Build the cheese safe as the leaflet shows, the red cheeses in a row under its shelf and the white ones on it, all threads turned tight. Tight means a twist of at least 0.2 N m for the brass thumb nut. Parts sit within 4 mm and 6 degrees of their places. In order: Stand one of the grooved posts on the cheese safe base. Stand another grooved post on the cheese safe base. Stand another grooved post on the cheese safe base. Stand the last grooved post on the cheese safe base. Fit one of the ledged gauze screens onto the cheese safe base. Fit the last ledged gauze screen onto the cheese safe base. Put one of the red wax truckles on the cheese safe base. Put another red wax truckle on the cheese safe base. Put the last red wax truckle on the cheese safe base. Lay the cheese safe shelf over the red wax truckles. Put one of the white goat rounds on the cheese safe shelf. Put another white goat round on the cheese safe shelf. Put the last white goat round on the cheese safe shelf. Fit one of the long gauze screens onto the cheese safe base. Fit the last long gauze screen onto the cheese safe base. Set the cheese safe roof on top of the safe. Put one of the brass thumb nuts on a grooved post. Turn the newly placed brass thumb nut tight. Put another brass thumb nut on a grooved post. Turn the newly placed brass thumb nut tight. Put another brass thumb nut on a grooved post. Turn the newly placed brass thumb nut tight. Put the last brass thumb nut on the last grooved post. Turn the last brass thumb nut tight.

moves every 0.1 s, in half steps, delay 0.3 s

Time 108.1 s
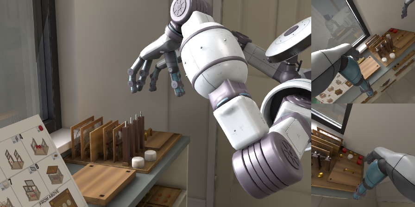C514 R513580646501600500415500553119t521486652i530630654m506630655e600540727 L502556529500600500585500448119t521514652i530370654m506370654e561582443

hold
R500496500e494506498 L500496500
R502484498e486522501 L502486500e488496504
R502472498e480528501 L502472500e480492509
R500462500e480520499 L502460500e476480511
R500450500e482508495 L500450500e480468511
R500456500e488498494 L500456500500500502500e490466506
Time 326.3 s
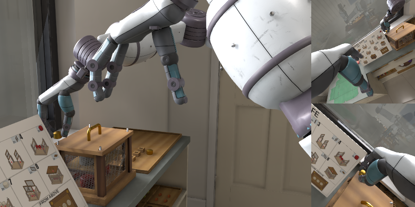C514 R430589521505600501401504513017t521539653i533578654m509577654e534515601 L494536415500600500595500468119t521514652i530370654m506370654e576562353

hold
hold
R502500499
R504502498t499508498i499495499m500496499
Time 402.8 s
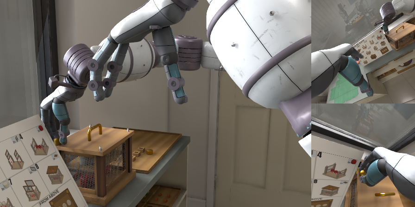C514 R430592521503600497432504573015t515540652i534574654m509576655e526536587 L494536415500600500595500468119t521514652i530370654m506370654e576562353

R500500500502550499500t514522493
R502500499502542499500
R502500499502532499500t515522493
R500498500500518500500
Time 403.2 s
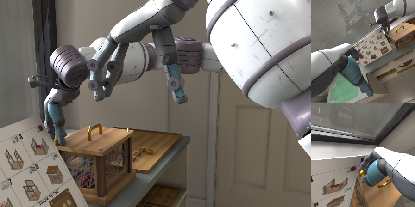C514 R430593521503600497464504593014t514540652i534574654m509575655e525537574 L494536415500600500595500468119t521514652i530370654m506370654e576562353

R500498500500508500500t517522493i497488496
hold
hold
Rt518522493m499489495
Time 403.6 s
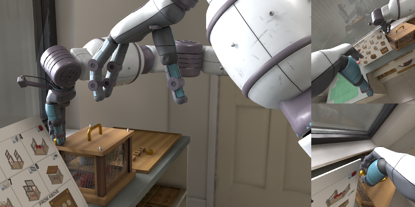C514 R430593521502600497477504597013t514541652i535574654m509575654e525538568 L494536415500600500595500468119t521514652i530370654m506370654e576562353

hold
hold
R499498498
hold
hold
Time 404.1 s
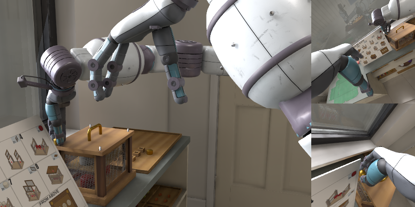C514 R430593521502600497477503597014t517540652i535575655m508574654e525538568 L494536415500600500595500468119t521514652i530370654m506370654e576562353

Rt510517495i497490497m500492497
Rt502506499i499497499m500497499
R500498500t496500500i500501500m500501500
Rt495499500
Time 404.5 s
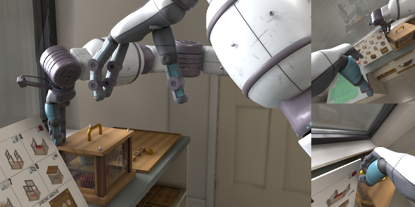C514 R430592521502600497478503597015t525540653i534575655m508575654e525538568 L494536415500600500595500468119t521514652i530370654m506370654e576562353

Ri500501500
Rt498499499m500500499
Rt499497499i500503499m500502499
Rt500495499i500506499m500505499
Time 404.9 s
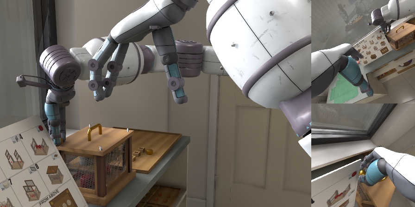C514 R430592521502600497478503598019t521538653i535577655m508577655e525538567 L494536415500600500595500468119t521514652i530370654m506370654e576562353

Rt500496500i499506499m501506499
Rt500499500i499503500m501504500
Rt500499501i499502501m501502501
R500498500i500500501
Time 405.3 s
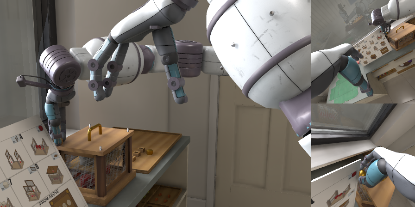C514 R430592521502600497478503598027t521534652i535582654m508581654e525538567 L494536415500600500595500468119t521514652i530370654m506370654e576562353

R500494500500496500500e502486506
R500494500500480500500t501500500
R501494502500460500500
R501500502499438498500
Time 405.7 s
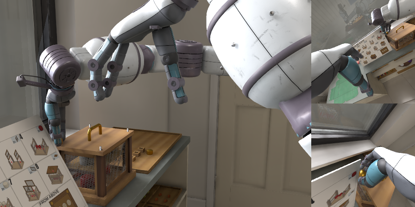C514 R430592521502600497478504597030t521533653i534583655m509583655e525538567 L494536415500600500595500468119t521514652i530370654m506370654e576562353

R500498504500424500500
R499498503498418501500e515490600
R501498502498418501500
R503502501498430501500
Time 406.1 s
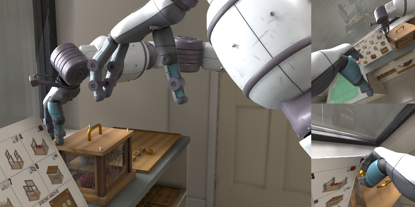C514 R430591521504600499440503580030t521533653i534583655m509583655e526535582 L494536415500600500595500468119t521514652i530370654m506370654e576562353

R500508500497448499500t500501500i500497500m500498500e514506557
R498508501497472499500t500505500i500494500m500494500e508504531
Ri500494500
R499500498498498501500t500504500i500494500m500494500
